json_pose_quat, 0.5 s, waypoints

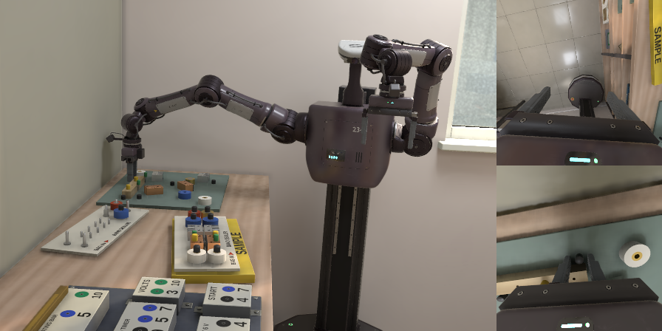R 152 -799 34, 0 1 -100, -98 -17 0, 32. L 493 136 318, 0 0 -100, 0 -100 0, 110. Base. Camera 1984 175 560, -94 -26 -22, -28 96 5
{"right": {"position": [0.152, -0.799, 0.034], "rotation": [0.002, -0.766, 0.643, 0.001], "gripper": 0.032}, "left": {"position": [0.493, 0.136, 0.318], "rotation": [0.001, -1.000, 0.000, 0.001], "gripper": 0.110}, "base": [0.000, 0.000, 0.000]}

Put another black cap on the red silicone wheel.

{"right": {"position": [0.152, -0.798, 0.028], "gripper": 0.028}, "left": {"position": [0.493, 0.137, 0.318], "rotation": [0.001, -1.000, 0.000, 0.000]}}
